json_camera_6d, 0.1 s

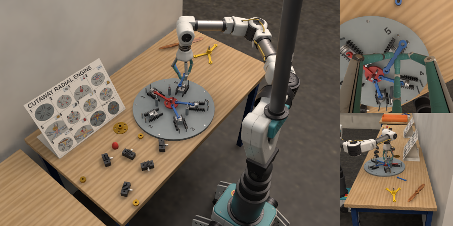R 72 -184 1811, 0 65 76, 94 25 -21, 6, tips 0 -13 198, 5 6 197, -5 6 197. Base. Camera 1346, -1 -65 -76
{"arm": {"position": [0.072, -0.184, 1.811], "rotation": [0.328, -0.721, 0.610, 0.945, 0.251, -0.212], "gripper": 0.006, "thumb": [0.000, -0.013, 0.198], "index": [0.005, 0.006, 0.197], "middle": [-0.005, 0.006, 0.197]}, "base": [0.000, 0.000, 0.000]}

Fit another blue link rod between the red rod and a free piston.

{"arm": {"position": [0.048, -0.135, 1.795], "rotation": [0.525, -0.645, 0.555, 0.851, 0.399, -0.341], "gripper": 0.000, "thumb": [0.000, -0.001, 0.194], "index": [-0.005, -0.003, 0.192], "middle": [0.006, -0.004, 0.192]}, "base": [0.000, 0.000, 0.000]}
